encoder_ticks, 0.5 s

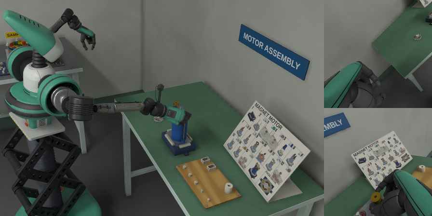R joints 39 115 -49 112 32 -25 153, 511 -557 231, 81 25 -53, 30 -95 0, 15, tips 15 26 125, 15 68 126, 6 44 74, -10 40 66, -22 39 60. L joints 84 58 -35 123 -94 101 -146, 410 183 338, -1 0 -100, -91 42 1, 8, tips 15 -31 124, 15 -63 126, 7 -44 74, -10 -40 66, -22 -39 59. Torso joints 259. Base. Camera -489 -1546 1161, 55 64 -54, 77 -63 3
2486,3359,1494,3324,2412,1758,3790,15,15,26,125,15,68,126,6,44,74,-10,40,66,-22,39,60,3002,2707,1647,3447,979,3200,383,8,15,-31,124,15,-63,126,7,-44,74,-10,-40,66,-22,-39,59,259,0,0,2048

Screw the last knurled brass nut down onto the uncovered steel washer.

2528,3272,1527,3371,2400,1466,3825,0,17,53,115,19,40,116,6,44,72,-10,40,64,-21,39,57,3000,2707,1646,3446,978,3198,382,7,15,-31,124,15,-62,125,7,-44,74,-10,-40,66,-21,-39,59,259,0,0,2048
